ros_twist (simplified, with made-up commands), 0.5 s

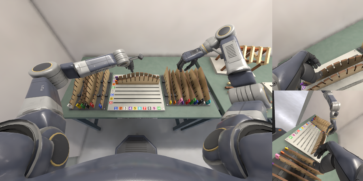R 544 -311 236, 0 0 -100, 0 100 0, 16, tips 15 32 124, 24 62 125, 6 63 125, -9 40 66, -22 39 59. L 612 29 168, 4 -20 -98, -100 -5 -3, 16, tips 15 -31 124, 21 -62 126, 4 -62 126, -12 -63 121, -28 -65 109. Base. Head 0 57. Camera 105 -1 664, 54 0 -84, 0 -100 0

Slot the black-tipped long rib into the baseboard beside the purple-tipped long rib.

right_twist: {linear: {x: 0.000, y: 0.001, z: 0.000}, angular: {x: 0.00, y: 0.00, z: 0.00}}
right_gripper: {position: 0.016}
right_thumb: {thumb_x: 0.000, thumb_y: 0.000, thumb_z: 0.000}
right_index: {index_x: 0.000, index_y: 0.000, index_z: 0.000}
right_middle: {middle_x: 0.000, middle_y: 0.000, middle_z: 0.000}
right_ring: {ring_x: 0.000, ring_y: 0.000, ring_z: 0.000}
right_little: {little_x: 0.000, little_y: 0.000, little_z: 0.000}
left_twist: {linear: {x: -0.034, y: 0.163, z: 0.001}, angular: {x: 0.03, y: 0.04, z: 0.72}}
left_gripper: {position: 0.016}
left_thumb: {thumb_x: 0.000, thumb_y: 0.000, thumb_z: 0.000}
left_index: {index_x: 0.000, index_y: 0.000, index_z: 0.000}
left_middle: {middle_x: 0.000, middle_y: 0.000, middle_z: 0.000}
left_ring: {ring_x: 0.000, ring_y: 0.000, ring_z: 0.000}
left_little: {little_x: 0.000, little_y: 0.000, little_z: 0.000}
cmd_vel: {linear: {x: 0.000, y: 0.000}, angular: {z: 0.000}}
head: {pan: 0.00, tilt: 0.00}
